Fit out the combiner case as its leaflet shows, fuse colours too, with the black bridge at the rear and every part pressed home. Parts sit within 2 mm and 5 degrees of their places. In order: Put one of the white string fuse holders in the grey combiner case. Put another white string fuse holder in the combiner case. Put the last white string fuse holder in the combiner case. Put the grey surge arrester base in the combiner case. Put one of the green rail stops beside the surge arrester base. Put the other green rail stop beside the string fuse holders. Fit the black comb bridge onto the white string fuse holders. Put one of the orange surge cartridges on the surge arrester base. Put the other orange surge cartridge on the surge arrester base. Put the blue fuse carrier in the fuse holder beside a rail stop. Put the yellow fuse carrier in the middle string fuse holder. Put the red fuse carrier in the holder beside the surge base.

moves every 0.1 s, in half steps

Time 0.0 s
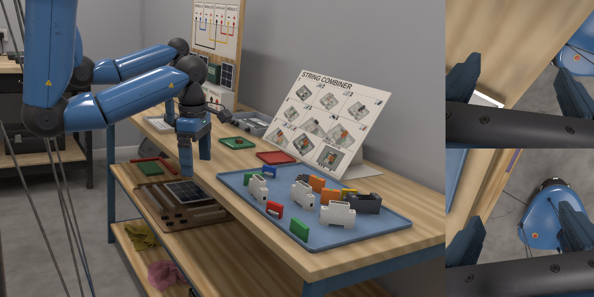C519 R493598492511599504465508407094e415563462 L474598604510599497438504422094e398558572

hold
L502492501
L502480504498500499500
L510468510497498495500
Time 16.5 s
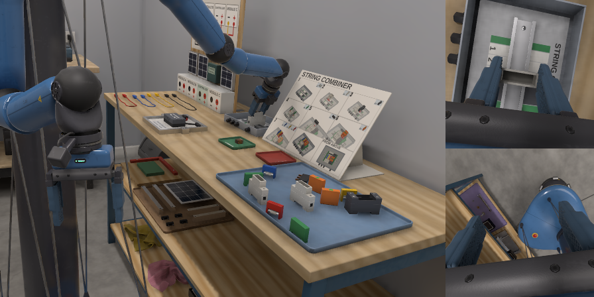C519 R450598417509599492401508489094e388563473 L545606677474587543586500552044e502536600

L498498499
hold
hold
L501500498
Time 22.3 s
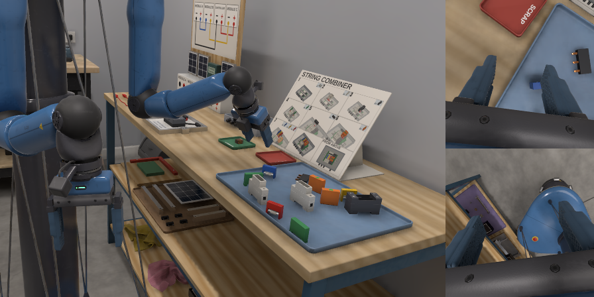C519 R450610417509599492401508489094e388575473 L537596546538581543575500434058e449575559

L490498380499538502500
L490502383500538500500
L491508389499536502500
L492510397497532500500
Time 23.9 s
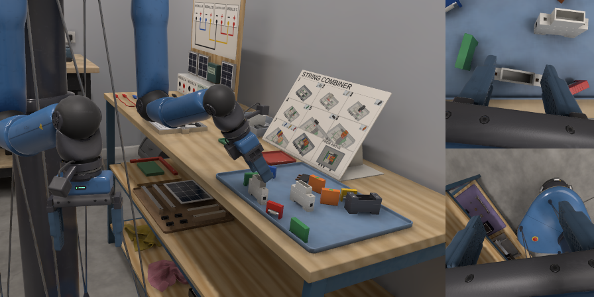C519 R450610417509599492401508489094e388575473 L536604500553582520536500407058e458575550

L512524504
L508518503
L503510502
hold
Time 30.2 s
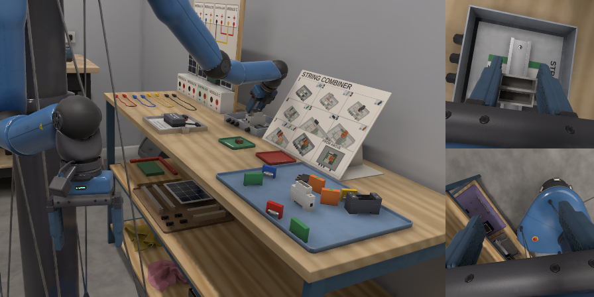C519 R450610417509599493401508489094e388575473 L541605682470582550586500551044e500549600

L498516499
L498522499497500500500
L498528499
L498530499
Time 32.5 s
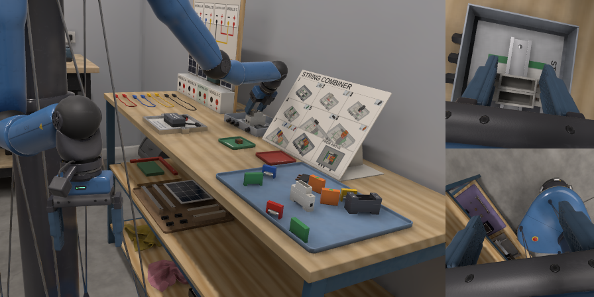C519 R450610417509599492401508489094e388575473 L541606682471582549586500551054e500549600

L498500499
hold
hold
L501484498
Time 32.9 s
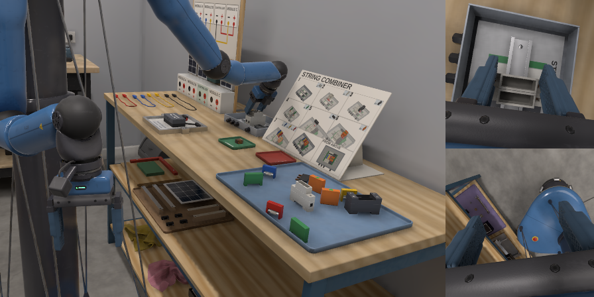C519 R450610417509599492401508489094e388575473 L541606682470582549586500551054e500549600

L500468497
L500448490500502500500
L500434480502504501504
L503430457502510501500
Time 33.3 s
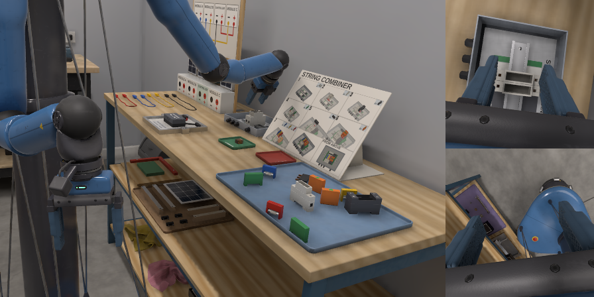C519 R450610417509599492401508489094e388575473 L542593679472582550587500549054e499551598

L506436431502516501500
L507452404502522501500
L508468387500528503500
L509480378500530503500
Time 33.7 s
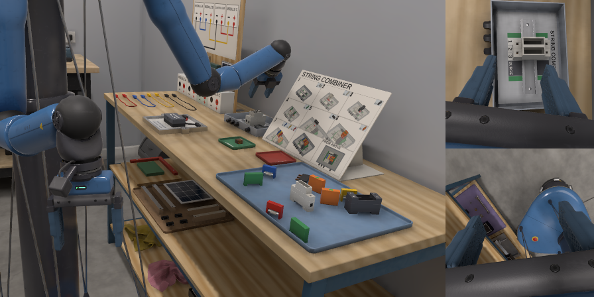C519 R450610417509599492401508489094e388575473 L544584657481581556595500532058e493561585

L511486376502530501500
L510492373502532501500
L510494373502534501500
L510496373502534501500
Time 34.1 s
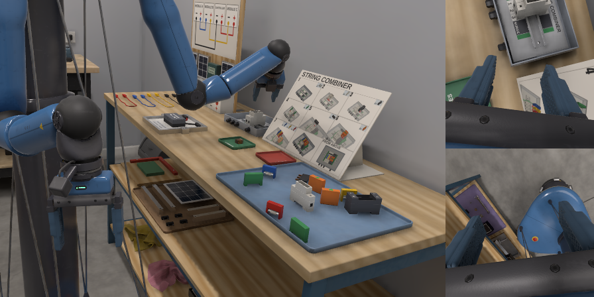C519 R450610417509599492401508489094e388575473 L546581630495580560600500508058e483569570

L512498375500532500500
L513500373500532500500
L511500372502534501500
L511500372502536501500
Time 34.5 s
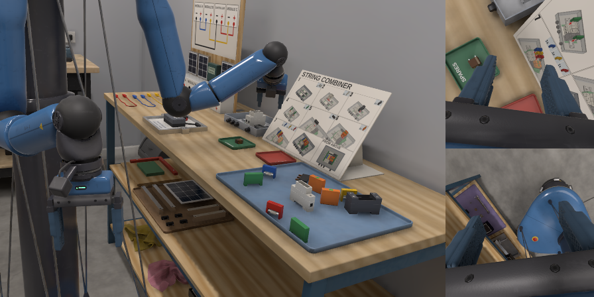C519 R450610417509599492401508489094e388575473 L549581602510579560599500483058e474573560

L511502372500534500500
L511502372500534500500
L513504370500536500500
L513506370501536498500
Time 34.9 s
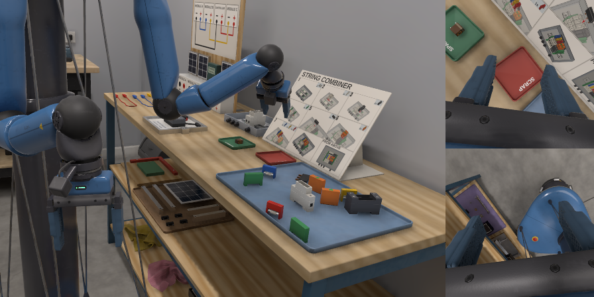C519 R450610417509599492401508489094e388575473 L551581574526579556591500458058e468574554

L513506370501536498500
L513508370500534500500
L514512369500534500500
L516516370500534500500
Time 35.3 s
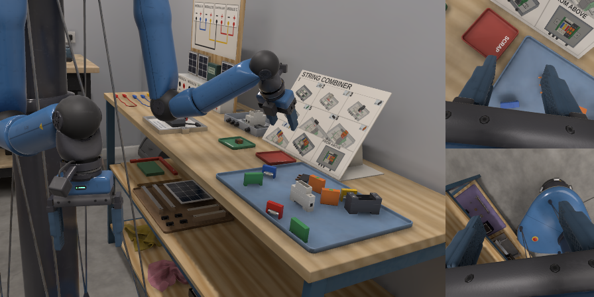C519 R450610417509599492401508489094e388575473 L554583546540578549577501436058e467574550

L516520370500534500500
L514522369500532497500
L514528369500532497500
L516532376500530500500
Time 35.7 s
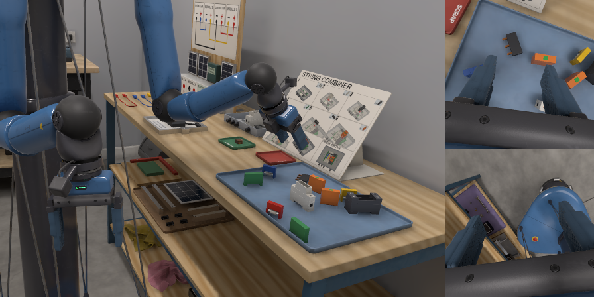C519 R450610417509599492401508489094e388575473 L557588518551577539560501420058e469573543

L514534384500526500500
L512534400498522499500
L511536417498520499500
L510534439498514499500
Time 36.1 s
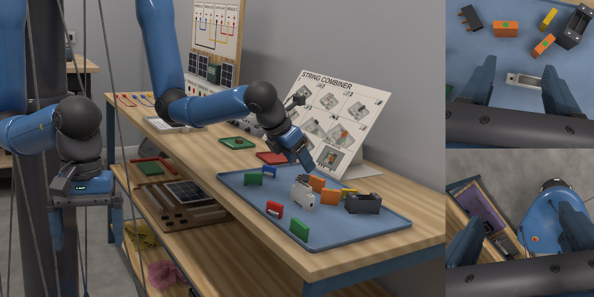C519 R450610417509599492401508489094e388575473 L560595499557576531547501412058e472571537

L508530458498510499500
L506524477
L503518490
L502510497500502500500
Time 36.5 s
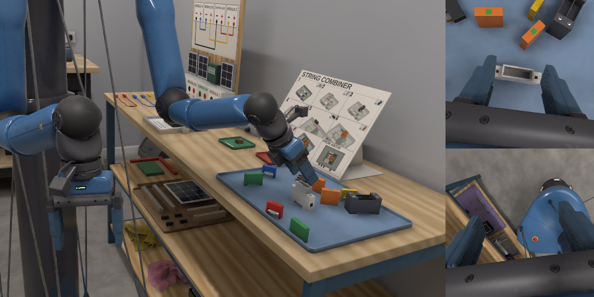C519 R450610417509599492401508489094e388575473 L561600494558576529544500410058e473570534

hold
hold
hold
L508510503
L512522507
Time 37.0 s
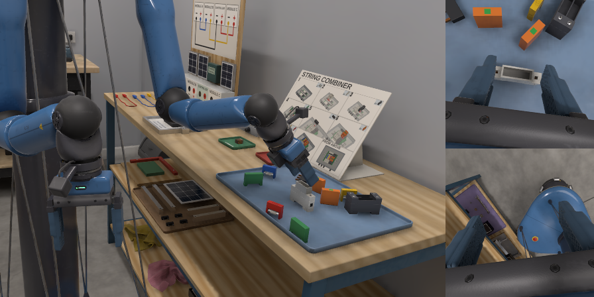C519 R450610417509599492401508489094e388575473 L562601494558576528544500410058e473570535

L514526508
L512524507
L509516505
L504508501
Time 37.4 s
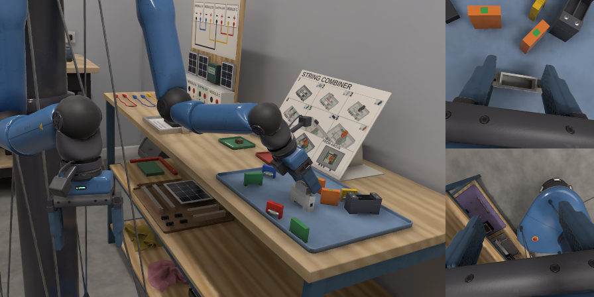C519 R450610417509599492401508489094e388575473 L565606496558576529544500410058e474570535

L502504501
hold
hold
L500498500499500502475
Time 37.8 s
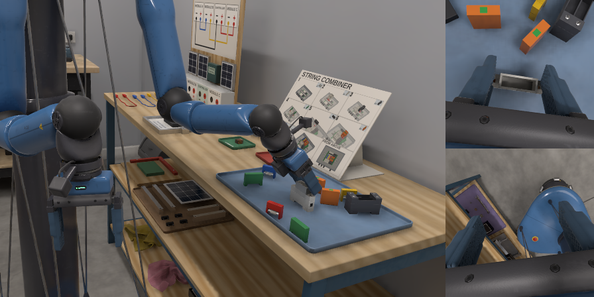C519 R450610417509599492401508489094e388575473 L565607496558576528544500410058e474570535

hold
L500500500500500500500
hold
hold
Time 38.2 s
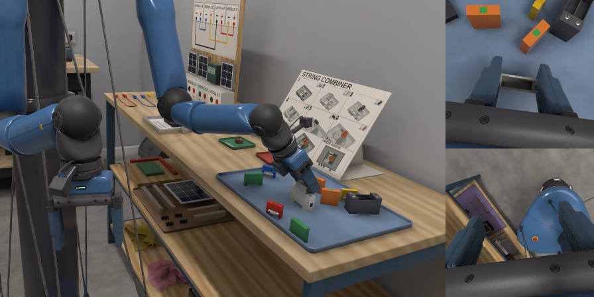C519 R450610417509599492401508489094e388575473 L565607496558577528544500410044e474570535

hold
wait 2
L500484500
L500466500
L500446500
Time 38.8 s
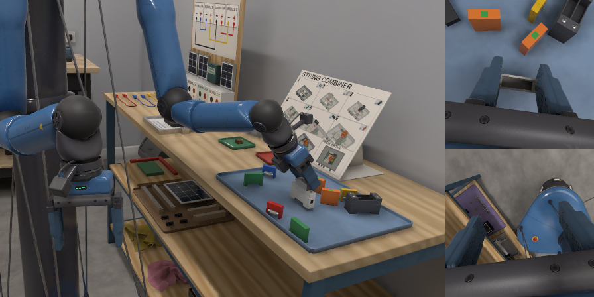C519 R450610417509599492401508489094e388575473 L565603496558577528544500410044e475570535

L499430502
L499416507500498500500
L499416517500494500500
L496434538500490500500
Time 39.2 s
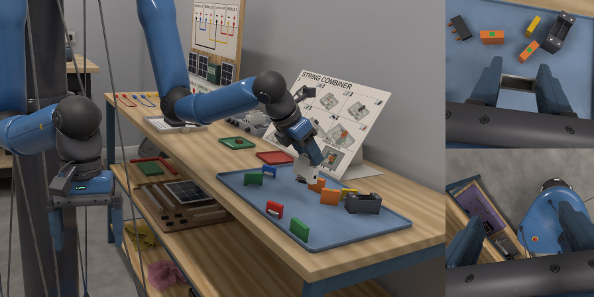C519 R450610417509599492401508489094e388575473 L565587498557577529545500411044e477569533

L492454559500486500500
L489474585501480498500
L487484607503474500500
L483492622502472501500
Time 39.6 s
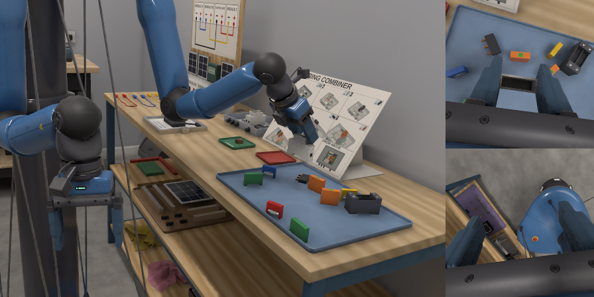C519 R450610417509599493401508489094e388575473 L562580515553577537558500418044e476571538

L483494629500470500500
L484496630501468498500
L483496629503468500500
L483496629502468501500
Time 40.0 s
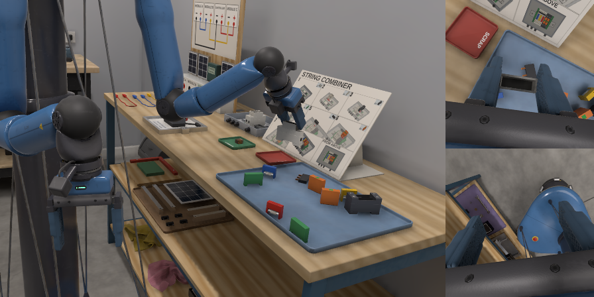C519 R450610417509599493401508489094e388575473 L558579544543577548575500433044e471573547

L483496629500468500500
L482498630500468500500
L482498630501468498500
L481498628503468500500
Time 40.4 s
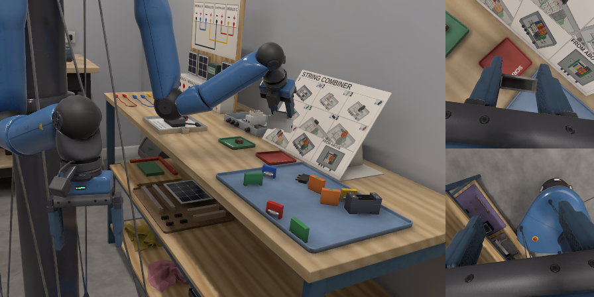C519 R450610417509599493401508489094e388575473 L554578572530577556588499453044e469574553

L481498628502468501500
L483498629500468500500
L484500627501470498500
L484500627503470500500
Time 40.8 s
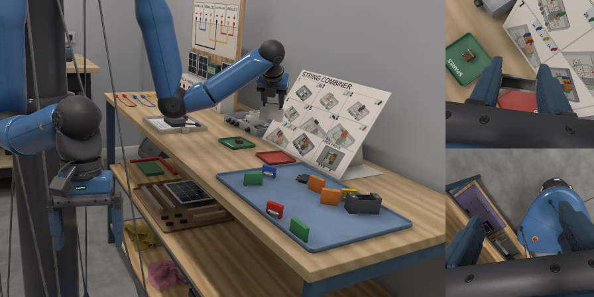C519 R450610417509599493401508489094e388575473 L550578600516577562597500475044e472573558

L483498629502468501500
L481500628500468500500
L483500626501470498500
L484500627503470500500
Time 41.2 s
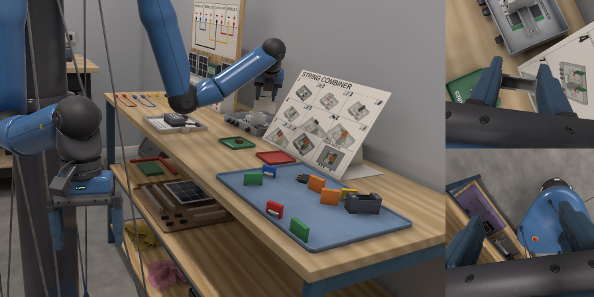C519 R450610417509599493401508489094e388575473 L545578628501577564600500499044e479571566

L484500627502468501500
L483502626500468500500
L483502626501470498500
L483502626501470498500
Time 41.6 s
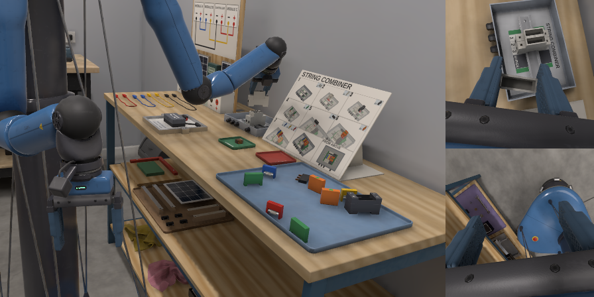C519 R450610417509599493401508489094e388575473 L541579655486577562597500522044e488565579

L484502624500470500500
L487504614500472500500
L488506603501474498500
L490512584503480500500
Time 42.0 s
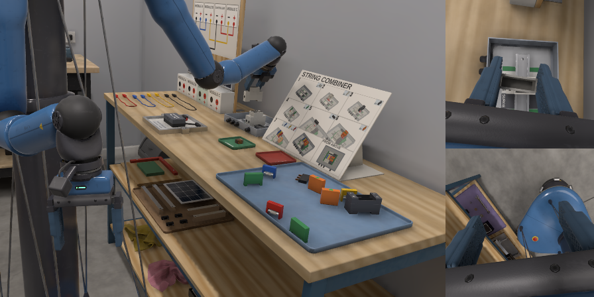C519 R450610417509599492401508489094e388575473 L537580680472577558590500543044e496555595

L493522563502484501500
L500544538500488500500
L506562515501494498500
L508568499501498498500
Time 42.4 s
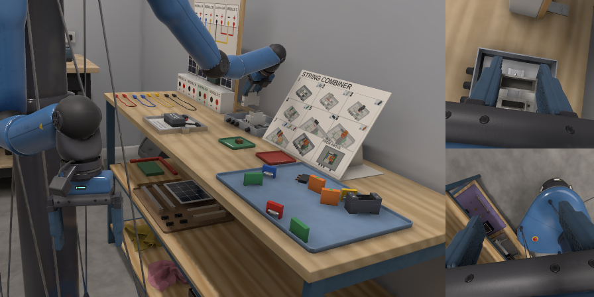C519 R450610417509599492401508489094e388575473 L536589689466576555586501551044e499549601

L510564490
L509550489
L506536492
L504522495
